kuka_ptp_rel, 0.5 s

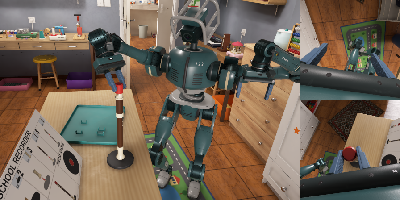R joints 121 31 -104 57 -45 75 142, 614 -142 356, 27 58 -77, 90 -44 -1, 32. L joints 151 75 -114 119 121 -113 63, 300 338 293, 0 0 -100, 27 -96 0, 110. Torso joints 256. Base. Camera 1323 271 718, -83 -33 -45, -39 92 4

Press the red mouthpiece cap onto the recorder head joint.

R: PTP_REL {A1 -0.72, A2 1.20, A3 -0.27, A4 2.50, A5 -0.51, A6 -1.78, A7 0.34}
R: GRIP(0.0)
